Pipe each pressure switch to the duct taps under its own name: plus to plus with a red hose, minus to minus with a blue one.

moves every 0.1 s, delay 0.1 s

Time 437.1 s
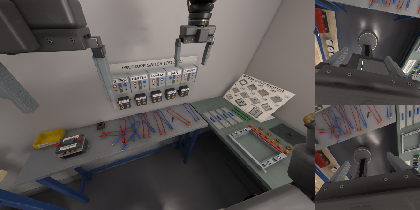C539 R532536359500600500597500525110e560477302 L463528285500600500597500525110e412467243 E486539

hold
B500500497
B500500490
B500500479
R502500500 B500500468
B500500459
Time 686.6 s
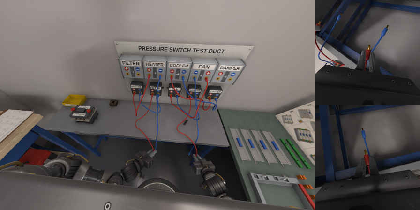C549 R562686303489558581401489494012e615628205 L494687311561546565421539547012e394631275 E506549

R506448512492520544500 L497436504472484470500e475481510
R509456518490520544500 L496443511470483469500e478477518
R511461522488519542500 L495453518469483470500e480473524
R512462524487518541500 L494459522469484470500e480468527
R513461524486518540500 L492463525469484471500e480462531
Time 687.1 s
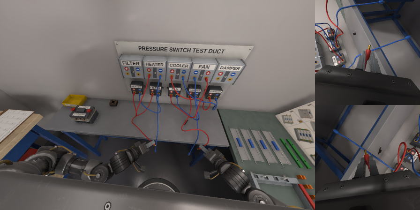C549 R565660308473556578438428530012e634613213 L491656314566545560447585494012e382621281 E506549

R513460524485517538500 L490465527468484473500e479456532
R513458524484517538500 L488464529467485473500e478450530
R513457524483517538500 L485463529467485473500e477446526
R512455523481517538500 L482460529466485474500
R512453521479517539500 L479458529465484474500
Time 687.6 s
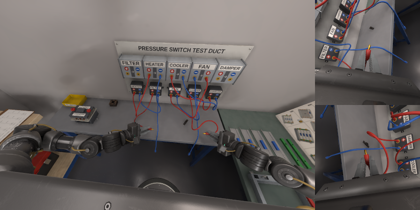C549 R572639321459553574506420560012e650591228 L486637327572543554499579438012e371598295 E506549

R511451520477517540500 L477456528464484474500
R509450518475517540500 L475455526462484474500
R508448516473518540500 L472453525461484474500
R506450514471518540500 L471454523460484474500
R503453512470517539500 L471454521459484475500e482461483
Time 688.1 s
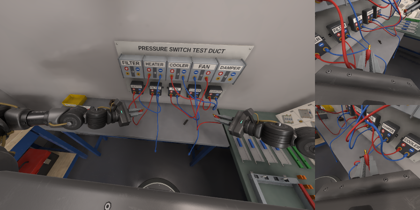C549 R577614330445549568565475571012e655574235 L474615341577542548545518412012e359570296 E506549

R502458514468516539500 L472457519458484475500e485466483
R503463517467516538500 L474461519458484476500e489476485
R505471526465515537500 L475469526457483476500e493486490
R508477535465514536500 L476475534456484477500e498491498
R510487546466513533500 L479484545459485479500e505495509
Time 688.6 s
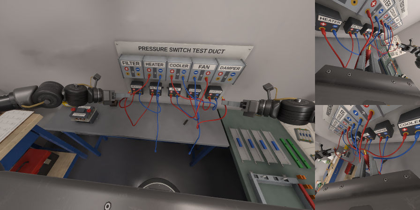C549 R579594339432543559571558540012e655572243 L460595352582540541557439445012e352556289 E506549

R512494552469511527500 L483493552464488483500e512497521
R510500551478507518500e481508548 L489499551476492488500
R508502544489504509500e483501540 L493502544488495494500
R505502530 L497502531
R502502517 L498502517
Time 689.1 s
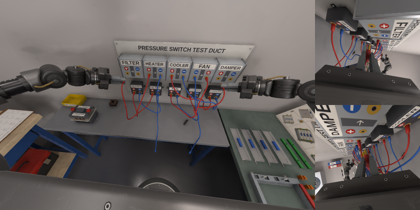C549 R584590362423538551542591497012e647578265 L452590375586538535542409495012e357554297 E506549

R502500507 L501499507
R502500503500500500500 L501500503500500500500
hold
hold
hold
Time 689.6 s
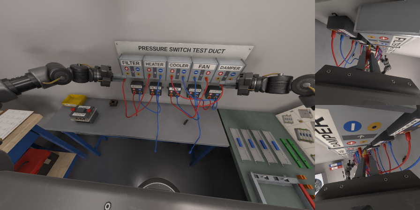C549 R585591368423538552542591496012e644578271 L452591381585538536542409496012e360554301 E506549

hold
hold
hold
hold
hold
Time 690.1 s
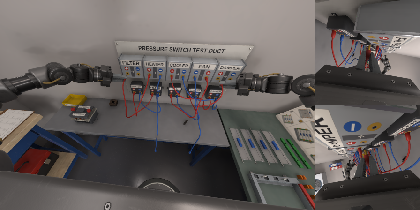C549 R585591368423538552542591496012e645578270 L452591381585538536542409496012e360554301 E506549

hold
R499501505
R499501509
R500501512
R500500511
R501500508
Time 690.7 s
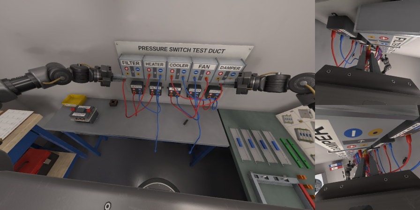C549 R585591371423538552542591496012e643578273 L452591381585538536542409496012e360554301 E506549

R501499506
R501500505 L500499499
R500500506
R500500508
R500500510 L499500501
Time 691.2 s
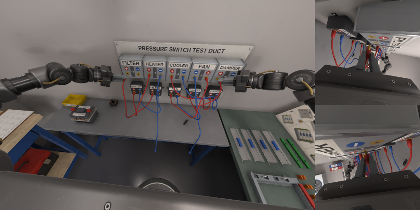C549 R585591374423538552542591496012e641577277 L452591381585538536542409496012e360554301 E506549

hold
hold
L500502502
hold
hold
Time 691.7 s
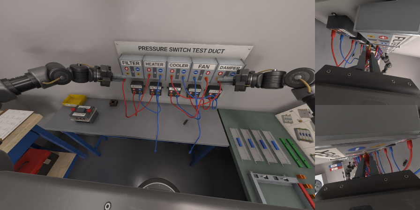C549 R586591376423538551542591496012e640576279 L452591381585538536542409495012e360554301 E506549

R500501511
R500501516
R501501522
R502501527
R502501529
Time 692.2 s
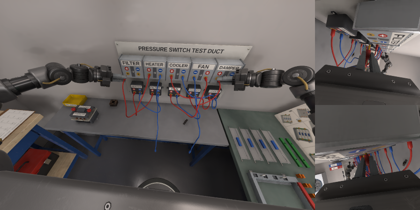C549 R586591378422538549542591496012e639575284 L452590382585538536542409495012e360555303 E506549

R502501527
hold
R503501525
R502501518
R501501510
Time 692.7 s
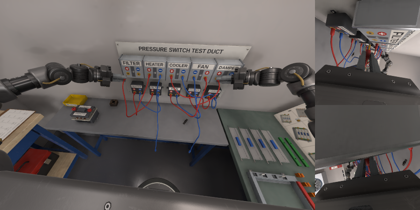C548 R586591380421539548542591496012e637574288 L452590382585537536542409495012e360555304 E506549

R500501505
R499501500
R499501500 L501501503
R499501500
R500501500
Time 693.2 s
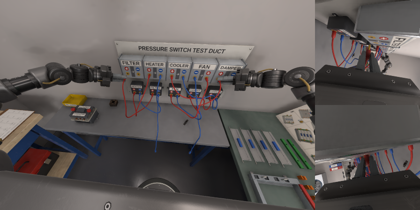C549 R586591376423538551542591496012e640576279 L452591381585538536542409496012e360554301 E506549

L500500500
R500501499 L501500500
R500501499500501500516 L502500502
L503499506
L502499509
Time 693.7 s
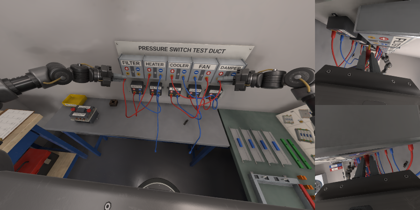C549 R586591376423537552542591496012e640576279 L453591381585538536542409496012e361554301 E506549

L501499509
L500499508
R500500499 L501499506
L501500506
L500500506
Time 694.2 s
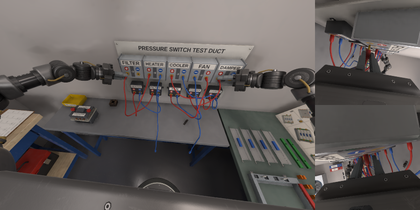C549 R586591376423537552542591496028e640577278 L453591386586538536542409496012e363554304 E506549

R499500501 L499500507
L499500510
L499500511
hold
R501502503 L500500512
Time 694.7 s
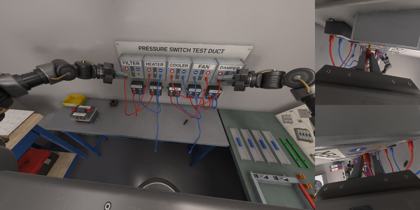C549 R586591377423537552542591496028e640577280 L454591388586538533542409496012e365555308 E506549

hold
hold
hold
hold
R501503505
R501504507
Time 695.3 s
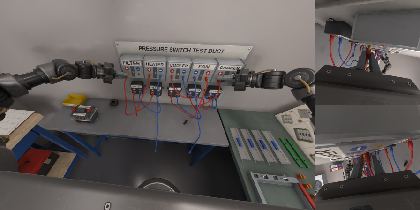C549 R586591377423537552542591496028e640577280 L454591388586538533542409496012e365555308 E506549

R501505508
R500505508
hold
L500500512
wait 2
L500500505
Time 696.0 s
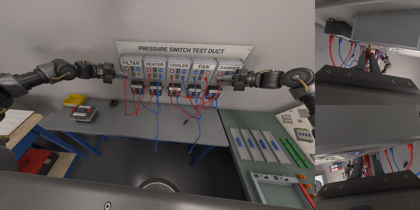C549 R586591378423537552542591496028e640577281 L454591388586538533542409496012e365555308 E506549

L499500499
L498500497
R499500501 L497500495
R499499499 L497499496
L498499498
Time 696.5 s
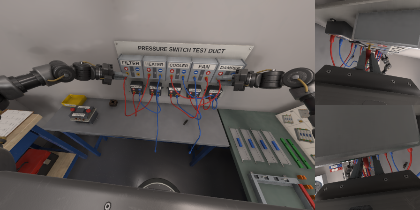C549 R586592378423537552542591496028e639577279 L453591385585538536542409496012e363555304 E506549

hold
hold
hold
hold
hold
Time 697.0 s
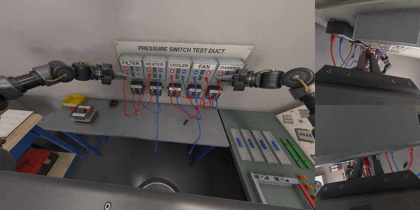C549 R586592378423538552542591496028e639577279 L452591385585538536542409496012e362555303 E506549

L501499499
R501500500 L502500500
L502500501
L502500502
L501499503
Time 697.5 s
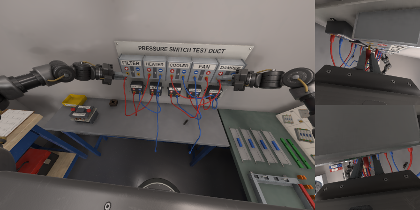C549 R586592378423538552542591496028e639577280 L453591386585538536542409496012e363555304 E506549

L500499503
L500500504
L500500506
L500500507
L501499508
